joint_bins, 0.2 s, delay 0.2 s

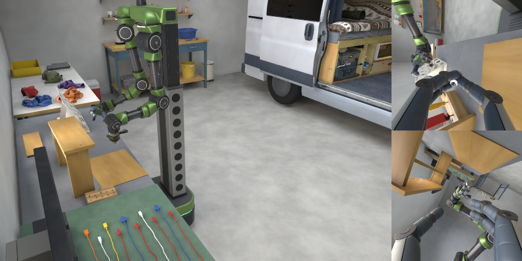R joints 19 -18 84 115 -79 122, 366 -71 214, 9 99 -7, -84 4 -54, 48, tips 0 -33 146, 12 32 147, -12 32 147. L joints 17 -13 104 20 -101 -111, 344 147 160, -10 -88 -47, 2 47 -88, 1, tips 0 9 144, 12 -4 145, -12 -14 147. Torso joints 750. Base. Camera 726 1966 1045, -43 -79 -43, -88 48 -1

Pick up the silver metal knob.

128 128 128 128 128 128 98 128 128 128 128 128 128 128 128 128 107 132 114 159 142 138 0 128 128 128 128 128 128 128 128 128 128 128 128 128
